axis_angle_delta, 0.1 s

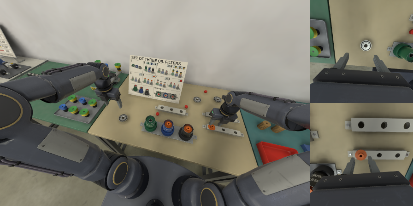R 433 -255 62, 0 0 -100, 10 -100 0, 40. L 353 350 152, 0 0 -100, 0 -100 0, 77. Base. Camera 46 20 621, 62 16 -77, 25 -97 0

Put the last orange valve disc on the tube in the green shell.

right position: 0.0 0.1 -0.5
left position: 0.0 0.0 0.0
base: 0.0 0.0 0.0
